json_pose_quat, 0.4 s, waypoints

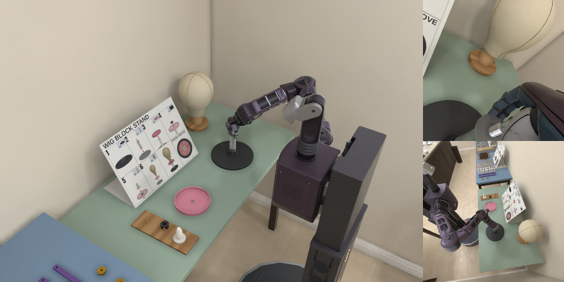R 476 -274 135, 0 1 -100, 81 -59 -1, 36, tips 8 16 104, 17 64 105, 4 65 105, -11 57 102, -23 60 92. Base. Camera -241 983 1288, 42 -64 -64, -83 -55 0
{"arm": {"position": [0.476, -0.274, 0.135], "rotation": [0.004, -0.892, -0.452, -0.002], "gripper": 0.036, "thumb": [0.008, 0.016, 0.104], "index": [0.017, 0.064, 0.105], "middle": [0.004, 0.065, 0.105], "ring": [-0.011, 0.057, 0.102], "little": [-0.023, 0.060, 0.092]}, "base": [0.000, 0.000, 0.000]}

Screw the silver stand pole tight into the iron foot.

{"arm": {"position": [0.477, -0.274, 0.135], "rotation": [0.004, -0.903, -0.429, 0.002], "gripper": 0.021, "thumb": [0.021, 0.059, 0.083], "index": [0.017, 0.037, 0.097], "middle": [0.004, 0.049, 0.100], "ring": [-0.010, 0.054, 0.101]}, "base": [0.000, 0.000, -0.001]}
